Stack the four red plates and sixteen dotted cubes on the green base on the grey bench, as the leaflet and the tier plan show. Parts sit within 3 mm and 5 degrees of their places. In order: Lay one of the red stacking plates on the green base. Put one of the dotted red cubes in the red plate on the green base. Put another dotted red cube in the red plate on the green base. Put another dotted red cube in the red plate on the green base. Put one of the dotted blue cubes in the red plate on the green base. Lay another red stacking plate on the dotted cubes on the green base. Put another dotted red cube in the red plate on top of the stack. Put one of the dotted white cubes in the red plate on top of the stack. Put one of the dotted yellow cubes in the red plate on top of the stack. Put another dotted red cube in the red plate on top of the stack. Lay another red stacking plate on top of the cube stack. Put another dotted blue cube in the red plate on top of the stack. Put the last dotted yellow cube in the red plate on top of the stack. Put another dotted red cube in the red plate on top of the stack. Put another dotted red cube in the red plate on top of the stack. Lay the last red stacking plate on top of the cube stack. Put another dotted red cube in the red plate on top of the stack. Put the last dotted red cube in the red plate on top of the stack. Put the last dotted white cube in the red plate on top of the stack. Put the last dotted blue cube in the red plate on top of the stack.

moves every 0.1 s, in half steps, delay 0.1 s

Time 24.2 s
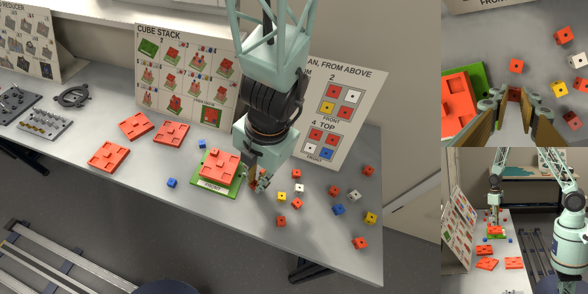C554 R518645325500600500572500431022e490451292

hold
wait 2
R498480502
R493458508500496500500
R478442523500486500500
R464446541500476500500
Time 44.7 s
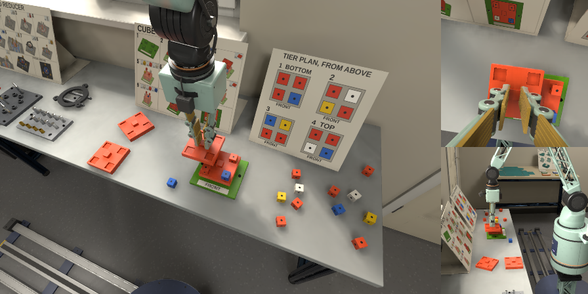C554 R485623346498600502593502464019e460439287

R550508456497502495500
R531514473497502497500
R514512489
hold
hold
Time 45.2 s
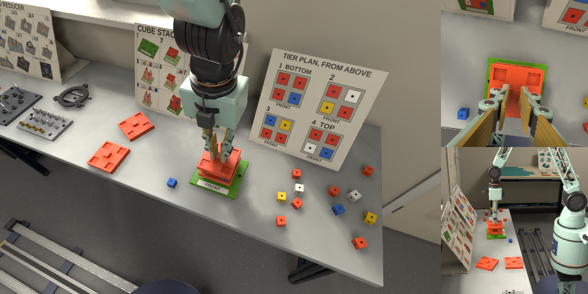C554 R492625339500600501593500462019e464439286

R500508502
R500514502
R500514502
R500510500
R500506500
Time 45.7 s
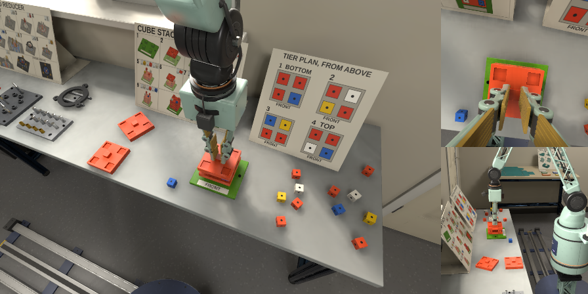C554 R492628339500600500593500462019e465440288

R500504500
hold
hold
R500502500500500500515
hold
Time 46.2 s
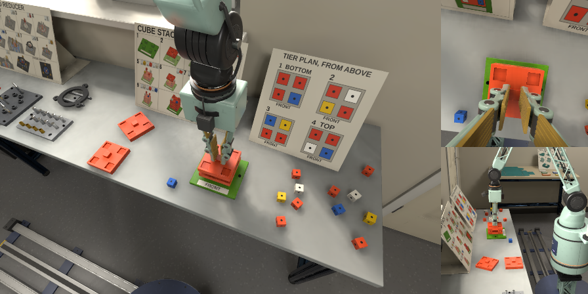C554 R492629339500600500593500462019e465441289

hold
hold
R500496500
R500474500
R508454498500498500500
